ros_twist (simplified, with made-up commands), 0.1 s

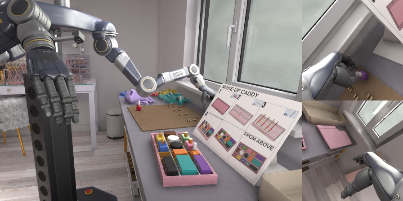R 401 -331 1013, 0 0 -100, 94 -34 0, 96, tips 15 -12 123, 21 106 124, 4 106 125, -13 107 122, -28 104 102. L 576 514 844, 0 0 -100, -96 -28 0, 20, tips 14 -30 125, 24 -64 125, 7 -64 125, -10 -40 66, -22 -39 59. Base. Camera 762 -610 1143, -43 87 -24, 89 45 2

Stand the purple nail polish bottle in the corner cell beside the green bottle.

right_twist: {linear: {x: 0.000, y: 0.000, z: 0.000}, angular: {x: 0.00, y: 0.00, z: 0.00}}
right_gripper: {position: 0.096}
right_thumb: {thumb_x: 0.000, thumb_y: 0.000, thumb_z: 0.000}
right_index: {index_x: 0.000, index_y: 0.000, index_z: 0.000}
right_middle: {middle_x: 0.000, middle_y: 0.000, middle_z: 0.000}
right_ring: {ring_x: 0.000, ring_y: 0.000, ring_z: 0.000}
right_little: {little_x: 0.000, little_y: 0.000, little_z: 0.000}
left_twist: {linear: {x: 0.000, y: 0.000, z: -0.049}, angular: {x: 0.00, y: 0.00, z: 0.00}}
left_gripper: {position: 0.019}
left_thumb: {thumb_x: 0.000, thumb_y: 0.000, thumb_z: 0.000}
left_index: {index_x: 0.000, index_y: 0.000, index_z: 0.000}
left_middle: {middle_x: 0.000, middle_y: 0.000, middle_z: 0.000}
left_ring: {ring_x: 0.000, ring_y: 0.000, ring_z: 0.000}
left_little: {little_x: 0.000, little_y: 0.000, little_z: 0.000}
cmd_vel: {linear: {x: 0.000, y: 0.000}, angular: {z: 0.00}}
